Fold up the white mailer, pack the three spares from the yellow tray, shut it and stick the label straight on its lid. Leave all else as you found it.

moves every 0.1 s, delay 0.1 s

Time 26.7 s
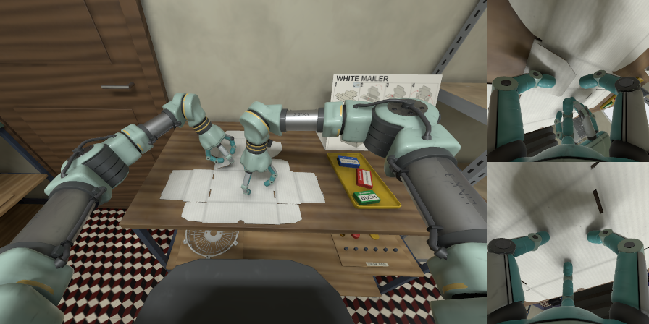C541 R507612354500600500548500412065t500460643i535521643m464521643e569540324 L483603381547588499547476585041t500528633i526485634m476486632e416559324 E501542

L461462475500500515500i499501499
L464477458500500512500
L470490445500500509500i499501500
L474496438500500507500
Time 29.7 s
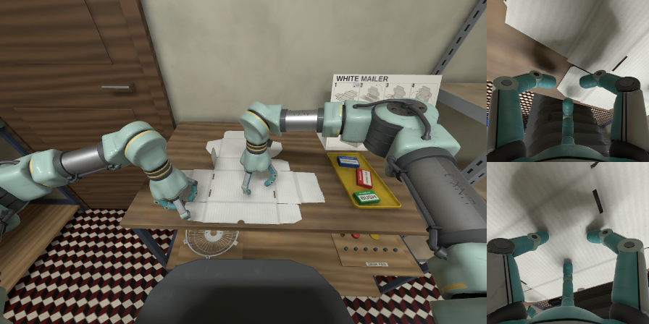C541 R507612355500600500548500412066t500459643i536521643m465521643e570541325 L454613330517599499551492586040t500528633i525486633m476486632e380564303 E501542

Rt500500501i498499502m493499503 L511504500
L515500500
L513494500500500496500
L508488500500500492500i500499500
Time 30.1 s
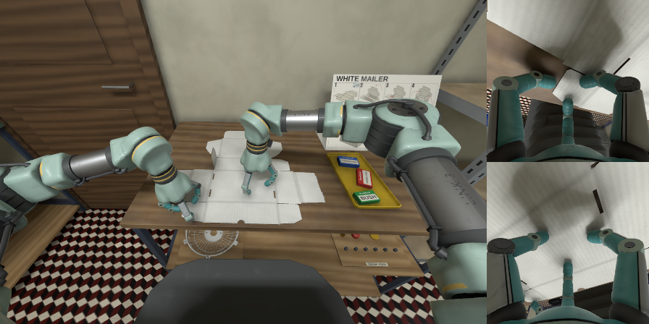C541 R507612355500600500548500412066t500459643i536521643m465521643e570541325 L457614330517599500551491586040t500528633i524487632m476486632e382564304 E501542

L504483500499500485500
L503480500499500480500
L504478500499500477500i496502498
L505477500500500476500i494503498
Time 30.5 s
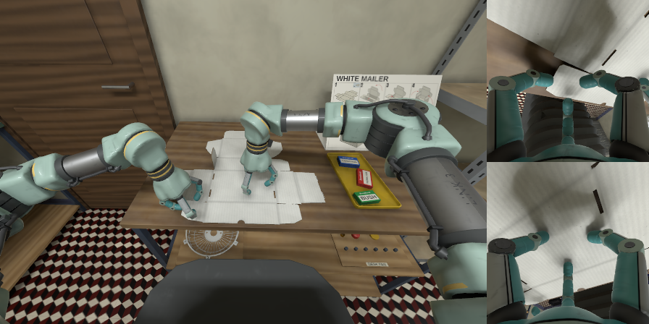C541 R508612355500600500548500412066t500460643i536521643m465521643e570541325 L459609330533594499549484586043t500528633i529484634m476486632e378567299 E501542

L509478500500500478500i492503498
Rt500499500 L512481500500500482500i491504498
L516484499500500488500i491505498
Ri498498502 L521489499i492505499
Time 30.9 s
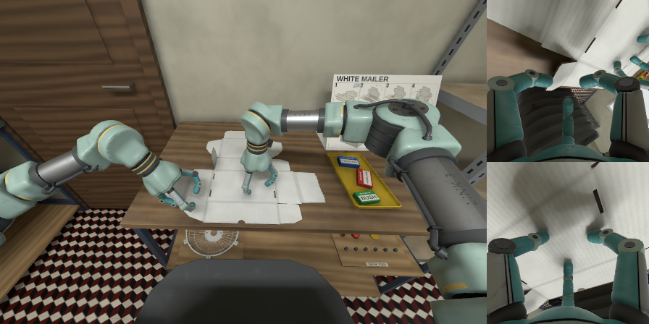C541 R508612355500600500548500412066t500459643i536521643m465521643e570541325 L462602330554584499544473586041t500528633i525485631m476486632e374570294 E501542

Rm492498503 L528496499i495503501
L533503499499501498500i499500503
Rt500499501 L537508499i504498505
L539511498499500500500i509495508
